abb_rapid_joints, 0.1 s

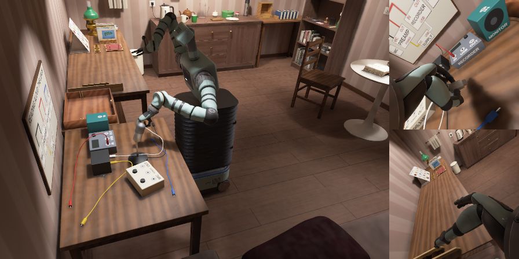R joints 12 145 19 141 120 -108 -100, 423 -361 296, 87 -33 -36, -46 -80 -39, 81, tips 13 -10 103, 18 89 104, 3 90 105. L joints 27 78 -3 122 81 -94 81, 511 378 107, 4 1 -100, -97 -22 -4, 6, tips 14 -26 90, 15 -51 92, 6 -38 52. Torso joints 153. Base. Camera 720 1730 998, -30 -78 -55, -94 33 4
T_ROB_R: MoveAbsJ [12.2,144.7,19.4,141.3,120.1,-108.4,-100.1], vmax, fine, tool0;
T_ROB_R: g_MoveTo 80.6;
T_ROB_R: Set_thumb [12.7,-10.4,103.3];
T_ROB_R: Set_index [17.8,89.0,104.3];
T_ROB_R: Set_middle [3.4,89.7,105.3];
T_ROB_L: MoveAbsJ [26.9,78.3,-3.4,121.6,81.4,-94.1,80.8], vmax, fine, tool0;
T_ROB_L: g_MoveTo 5.8;
T_ROB_L: Set_thumb [14.5,-26.1,90.3];
T_ROB_L: Set_index [15.4,-51.3,92.4];
T_ROB_L: Set_middle [5.5,-37.6,52.4];
Set_torso [152.7];
Set_base [0.0,0.0,0.0];

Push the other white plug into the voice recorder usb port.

T_ROB_R: MoveAbsJ [11.8,144.8,19.5,141.3,119.9,-108.2,-99.9], vmax, fine, tool0;
T_ROB_R: Set_thumb [12.6,-10.3,103.3];
T_ROB_R: Set_middle [3.4,89.6,105.3];
T_ROB_L: MoveAbsJ [41.7,74.7,-15.8,116.2,79.1,-103.0,80.0], vmax, fine, tool0;
T_ROB_L: g_MoveTo 0.0;
T_ROB_L: Set_thumb [17.5,-46.1,78.3];
T_ROB_L: Set_index [19.4,-31.3,78.4];
T_ROB_L: Set_middle [5.5,-37.6,52.3];
Set_torso [153.8];
